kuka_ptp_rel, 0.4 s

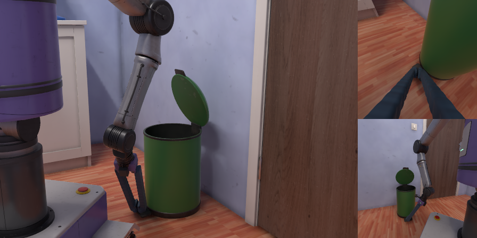R joints 30 114 92 160 54 -19, 532 -156 43, 49 4 -87, 9 -100 1, 0. Torso joints 63. Camera -805 -672 777, 94 24 -24, 25 -97 0

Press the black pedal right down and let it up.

PTP_REL {A1 -0.01, A2 -1.58, A3 2.76, A4 0.31, A5 1.14, A6 -0.51}
